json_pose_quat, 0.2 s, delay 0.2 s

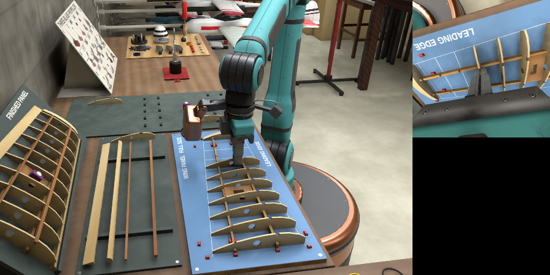R 307 379 26, 0 1 -100, 5 100 1, 2. Camera 536 1162 538, -16 -86 -49, -98 19 0
{"arm": {"position": [0.307, 0.379, 0.026], "rotation": [0.000, -0.025, -1.000, -0.003], "gripper": 0.002}}

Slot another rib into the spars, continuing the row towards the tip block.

{"arm": {"position": [0.307, 0.379, 0.022], "gripper": 0.000}}
